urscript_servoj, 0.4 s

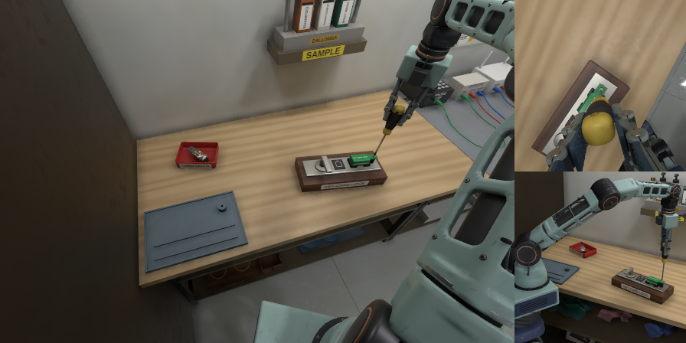R joints 30 51 40 60 -31 77 26, 653 -122 268, 3 0 -100, -37 -93 -1, 31. Torso joints 404. Base. Head 12 51. Camera -6 151 735, 61 13 -78, 21 -98 0
servoj([0.5319, 0.8853, 0.7004, 1.0448, -0.5327, 1.3452, 0.4482])
rq_move(198)
set_torso([0.404])
set_base([0.000, 0.000, 0.0000])
set_head([0.2103, 0.8910])

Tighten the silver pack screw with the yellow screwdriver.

servoj([0.5859, 0.9344, 0.8285, 1.0240, -0.6270, 1.3902, -0.1439])
rq_move(254)
set_torso([0.405])
set_head([0.2081, 0.8899])
